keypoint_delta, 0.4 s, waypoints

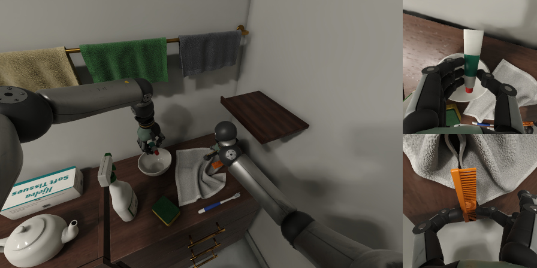R 113 592 476, 13 96 26, -50 -16 85, 21, tips 0 -22 129, 23 90 138, 0 17 131, -23 90 138. L -220 547 518, -6 99 12, 84 -1 54, 21, tips 0 21 145, 23 -18 146, 0 -18 146, -23 -16 147. Base. Head -8 42. Camera 657, 0 67 74, 100 0 0

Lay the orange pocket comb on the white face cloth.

R472476489480498524484502489t500503499i500500500m500496498r500500500 L500500500487500492512500508t500495499i500502499m500502500r500503499 B500500500
